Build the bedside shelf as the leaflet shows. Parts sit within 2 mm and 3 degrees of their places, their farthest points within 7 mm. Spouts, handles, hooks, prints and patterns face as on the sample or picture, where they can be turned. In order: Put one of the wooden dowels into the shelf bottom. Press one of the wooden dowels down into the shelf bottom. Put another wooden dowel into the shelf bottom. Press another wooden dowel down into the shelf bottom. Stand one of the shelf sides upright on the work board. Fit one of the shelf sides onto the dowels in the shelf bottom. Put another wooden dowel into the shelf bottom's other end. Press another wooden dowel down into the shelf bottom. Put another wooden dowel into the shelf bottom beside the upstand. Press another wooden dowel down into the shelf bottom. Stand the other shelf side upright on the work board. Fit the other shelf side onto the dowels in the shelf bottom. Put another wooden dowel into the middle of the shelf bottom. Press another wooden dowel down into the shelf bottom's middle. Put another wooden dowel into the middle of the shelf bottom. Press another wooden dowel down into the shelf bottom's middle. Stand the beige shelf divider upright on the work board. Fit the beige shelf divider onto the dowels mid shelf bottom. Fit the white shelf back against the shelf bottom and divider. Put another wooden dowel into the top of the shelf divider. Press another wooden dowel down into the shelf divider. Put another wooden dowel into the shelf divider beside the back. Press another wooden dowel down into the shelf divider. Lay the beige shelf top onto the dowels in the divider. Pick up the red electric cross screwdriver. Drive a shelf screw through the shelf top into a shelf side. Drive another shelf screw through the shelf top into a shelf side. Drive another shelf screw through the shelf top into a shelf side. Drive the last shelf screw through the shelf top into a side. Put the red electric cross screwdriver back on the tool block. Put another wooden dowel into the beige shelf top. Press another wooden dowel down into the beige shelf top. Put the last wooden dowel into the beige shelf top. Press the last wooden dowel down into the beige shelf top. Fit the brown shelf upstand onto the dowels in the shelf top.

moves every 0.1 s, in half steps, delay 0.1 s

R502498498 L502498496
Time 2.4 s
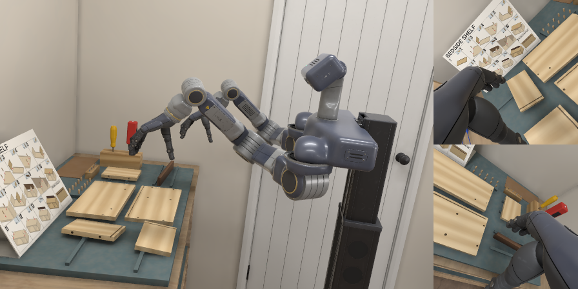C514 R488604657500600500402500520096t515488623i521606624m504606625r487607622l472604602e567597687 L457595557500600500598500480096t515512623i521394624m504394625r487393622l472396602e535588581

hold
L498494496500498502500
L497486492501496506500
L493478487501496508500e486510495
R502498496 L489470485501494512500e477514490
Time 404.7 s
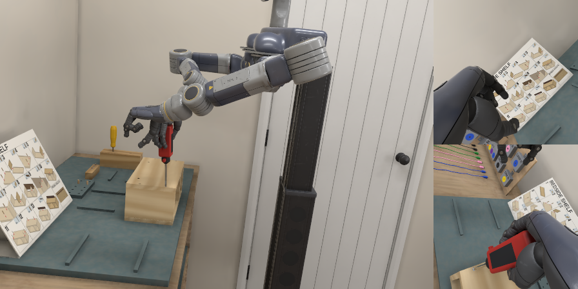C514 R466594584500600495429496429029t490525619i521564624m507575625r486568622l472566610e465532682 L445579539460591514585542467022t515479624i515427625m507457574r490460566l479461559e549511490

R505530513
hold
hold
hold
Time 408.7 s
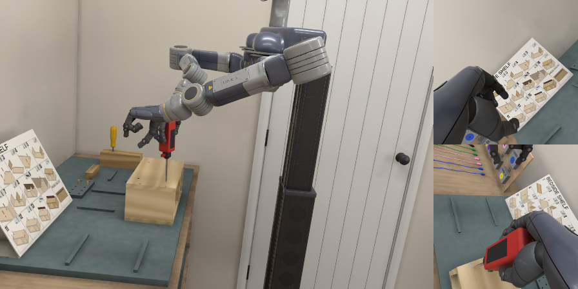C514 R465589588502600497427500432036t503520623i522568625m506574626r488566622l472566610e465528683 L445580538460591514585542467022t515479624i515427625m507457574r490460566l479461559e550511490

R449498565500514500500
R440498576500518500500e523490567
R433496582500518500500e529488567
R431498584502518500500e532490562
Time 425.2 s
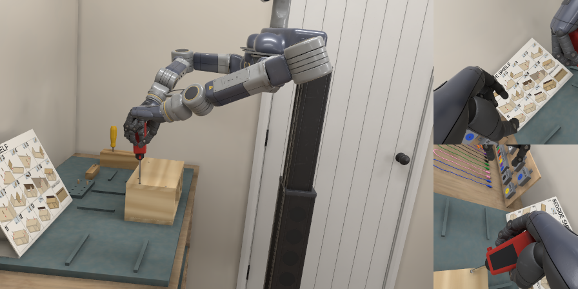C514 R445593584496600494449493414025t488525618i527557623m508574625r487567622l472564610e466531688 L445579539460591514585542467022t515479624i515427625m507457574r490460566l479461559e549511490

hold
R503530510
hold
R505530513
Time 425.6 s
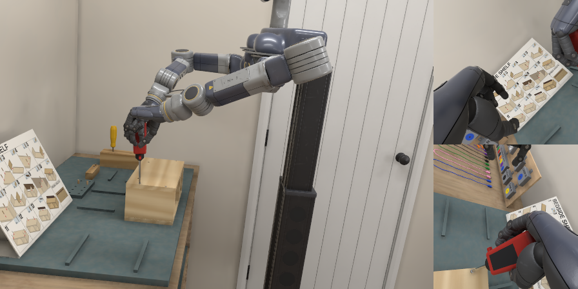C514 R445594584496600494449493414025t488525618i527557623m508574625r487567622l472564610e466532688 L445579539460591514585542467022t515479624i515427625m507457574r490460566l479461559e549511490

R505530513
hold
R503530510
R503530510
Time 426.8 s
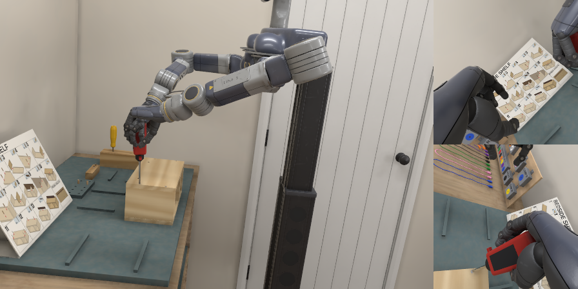C514 R445594584496600494450493414024t486526617i527557623m509574625r487567622l472564610e466532688 L445579539460591514585542467022t515479624i515427625m507457574r490460566l479461559e549511490

hold
hold
hold
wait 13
R503534512
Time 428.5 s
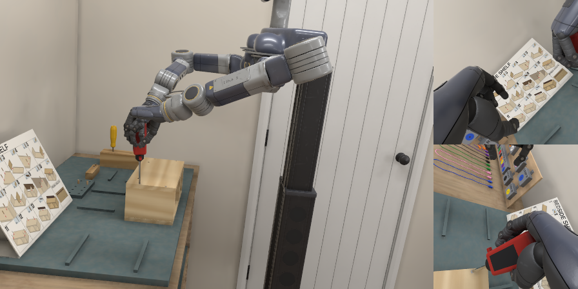C514 R445594584496600494450493414024t486526617i527556623m509574625r487567622l472564610e466532688 L446579539460591514585542467022t515479624i515427625m507457574r490460566l479461559e549511490

hold
R503532512
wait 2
R503526514t532546482i493486493m496480494
R503520514t530540488i493490495m496482495r501493498
R503510512t529533493i494492497m496484496r501494498
R501498512t529526497i497493497m496486497r501495499
R501488510t527523498i498493497m497487497r502496499
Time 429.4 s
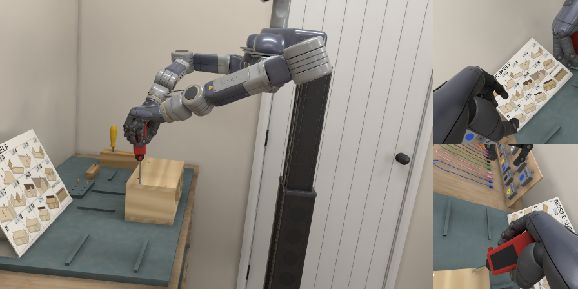C514 R445594584497600494450493414027t487525618i523561624m507574626r486568622l472564610e466532688 L445579538460591514585542467022t515479624i515427625m507457574r490460566l479461559e549511490

R503482506t520522498i498491497m498487497
R504478502t508521496i497488497m500488497r501500500
R504480500t502520496i497487497e498482496
Ri497484496r500502501e498486496
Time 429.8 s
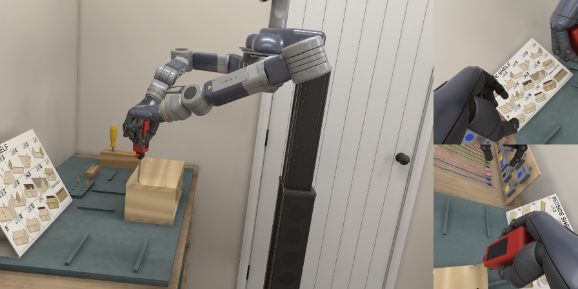C514 R445591586498600496448496415035t505522623i523570626m504575626r487563621l472564610e466530688 L445579539460591514585542467022t515479624i515427625m507457574r490460566l479461559e549510490

Rt504519496i498484495m501489497
Rt505518497i498485496m501489498r501501500
Ri498487496
hold
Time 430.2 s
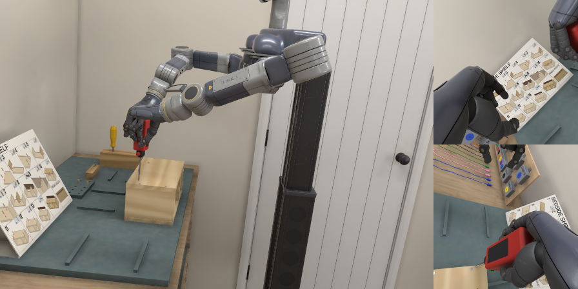C514 R445590586498600496448496415035t501521622i523568626m505575626r487564622l472564610e466528688 L445579539460591514585542467022t515479624i515427625m507457574r490460566l479461559e550510490

Rt506518497m500490498
R501496506500502500500
R494496516500504500500t506517497r501501501
R482498534500508500500
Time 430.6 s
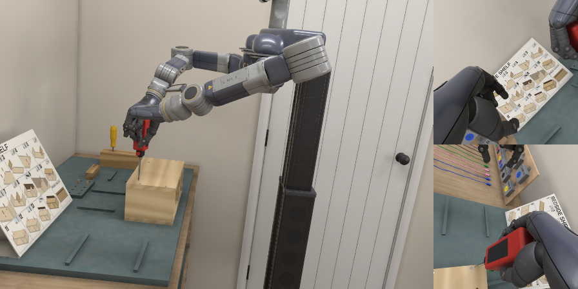C514 R445590586498600496447496415035t501521623i523568626m505574627r487564622l472564610e466528688 L445579539460591514585542467022t515479624i515427625m507457574r490460566l479461559e550510490

R470498557500514500500
R458498576500520500500
R451498590500524500500e526498557
R448498595500526500500e529494555
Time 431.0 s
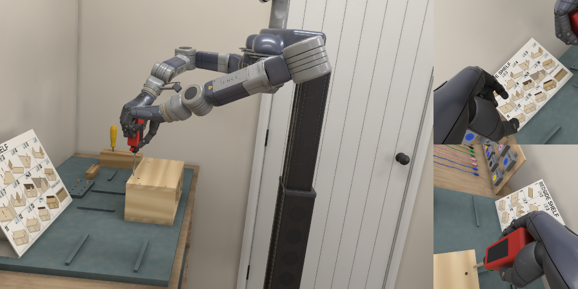C514 R436590599498600496437496423035t502521623i523568626m505574627r487564623l472564610e469529697 L445579539460591514585542467022t515479624i515427625m507457574r490460566l479461559e550510490

R446498595500526500500e529494551
R446498593500526500500e529496547
R444496595500526500500e528496541
R444496595500526498500e528498539
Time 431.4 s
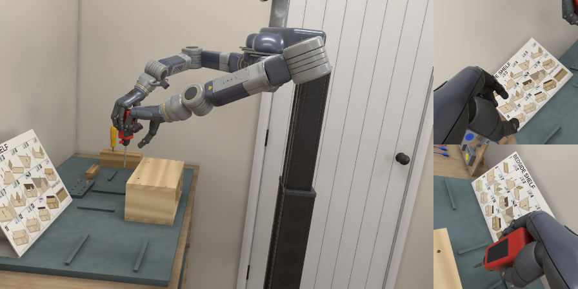C514 R424590619498600496423496437035t502521623i523568626m505574627r487564623l472564610e476528709 L445579539460591514585542467022t515479624i515427625m507457574r490460566l479461559e550511490

R446498595500526498500e523498528
R446496595500526500500e521496526
R446498597500526500500e520500522
R446498595500528500500e515504516
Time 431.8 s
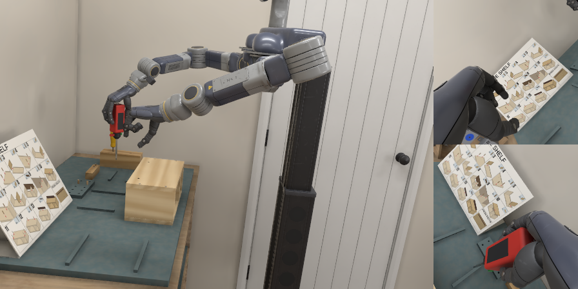C514 R411590640498600496412497453035t502521623i523568626m505574627r487564623l472564610e482527716 L445580539460591513585542467022t515479624i515427625m507457574r490460566l479461559e550511490

R446498593500526500500e511506511
R447506591502526500500e507508507
R447516589502526500500e504512502
R451530588500524500500e496520496
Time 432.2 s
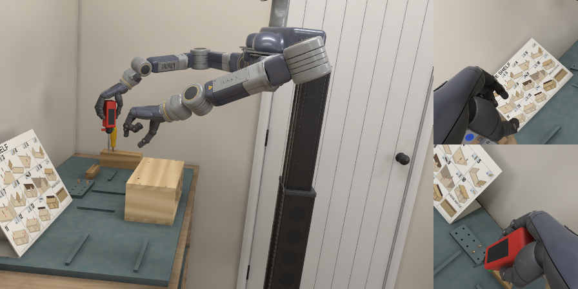C514 R398591660498600497404497472035t502521623i523568626m505574627r487564623l472564610e485529719 L445579539460591514585542467022t515479624i515427625m507457574r490460566l479461559e550511490

R453542584500522500500e493526491
R454550580500522500500e489532485
R454554580500522500500e484538478
R456554578502522502500e481536474
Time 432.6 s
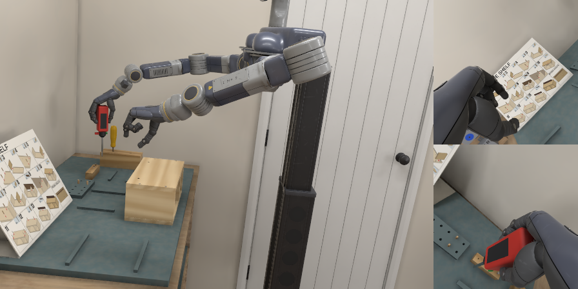C514 R387601679499600497401498489035t502521623i523568626m505574627r487564623l472564610e484534718 L445579539460591513585542467022t515479624i515427625m507457574r490460566l479461559e550511490

R459554572502522502500e479536468
R464546561500518500500e478534462
R473538546500512500500e478530462
R485528527502508502500e485522472
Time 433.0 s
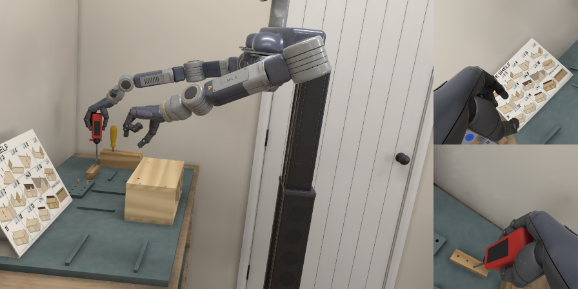C514 R378613693499600497400499503035t502521623i523568626m505574627r487564623l472564610e480542712 L445579539460591513585542467022t515479624i515427625m507457574r490460566l479461559e550511490

R495514512e490514483
R502504504e495506491
Re496500496
hold
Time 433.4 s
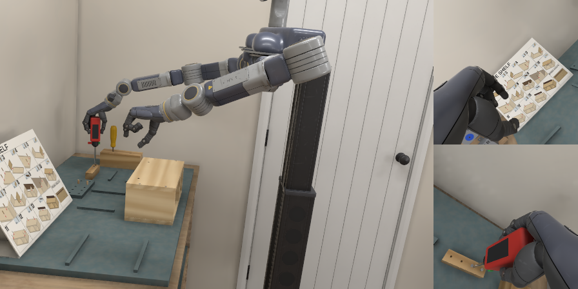C514 R376617696498600497400498506035t502521623i523568626m505574627r487564623l472564610e479545708 L445579539460591513585542467022t515479624i515427625m507457574r490460566l479461559e550511490

hold
hold
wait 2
R504496496
hold
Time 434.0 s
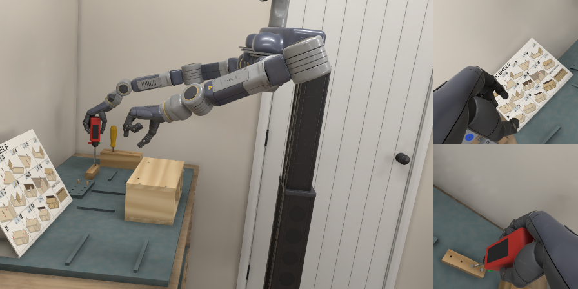C514 R376617696498600498400498506035t502521623i523568626m505574627r487564623l472564610e479545708 L445579539460591513585542467022t515479624i515427625m507457574r490460566l479461559e550511490

R504494498
hold
hold
R502494498
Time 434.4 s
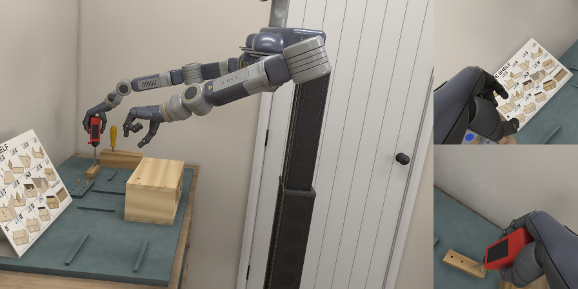C514 R376617696498600498400498505035t502521623i523568626m505574627r487564623l472564610e479545709 L445579539460591513585542467022t515479624i515427625m507457574r490460566l479461559e550511490

R503492494502500502500
R503490492504500502500
R505490494
R504492496
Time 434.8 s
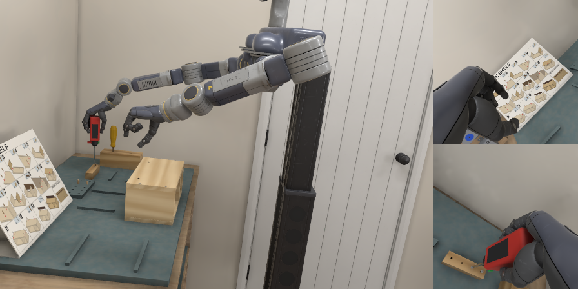C514 R376616695497600499400497505035t502521623i523568626m505574627r487564623l472564610e478544709 L445579539460591513585542467022t515479624i515427625m507457574r490460566l479461559e550511490

hold
hold
R504500500502500502500
R504504500502500504500
R504508500
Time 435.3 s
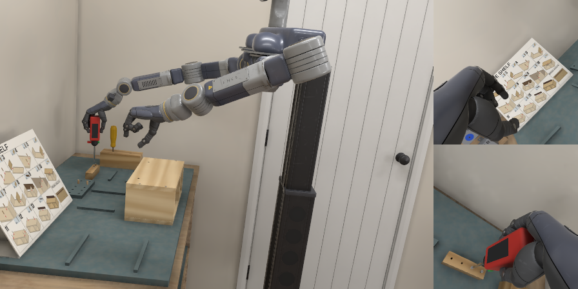C514 R376616694496600500400496505035t502521623i523568626m505574627r487564623l472564610e479544709 L445579539460591513585542467022t515479624i515427625m507457574r490460566l479461559e550511490

R504510500
R502510498
R502510500i499488496
R506512499
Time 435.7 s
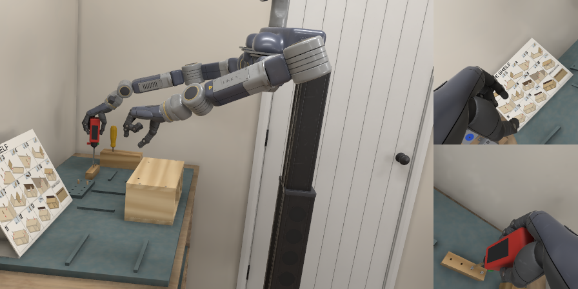C514 R376618694495600500400495505035t502521623i523568626m505574627r487564623l472564610e479545709 L445579539460591514585542467022t515479624i515427625m507457574r490460566l479461559e550511490

R508514497
R508514499500500498500
R508514505
hold
